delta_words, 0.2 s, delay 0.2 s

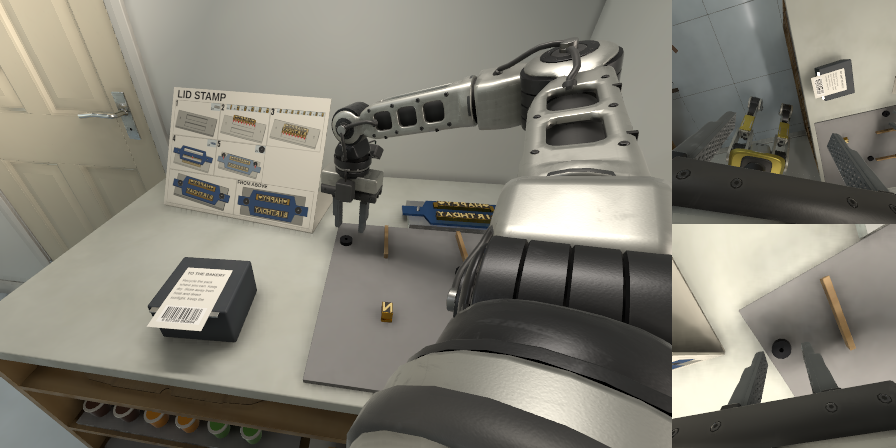R 30 364 518, 0 100 0, 92 0 -39, 42. L -271 5 155, 0 100 0, 58 0 82, 110. Base. Head -55 35. Camera 1280, 0 58 82, 100 0 0

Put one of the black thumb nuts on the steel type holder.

R left 8 down 2 near 5 ccw 5 L right 0 B500500500
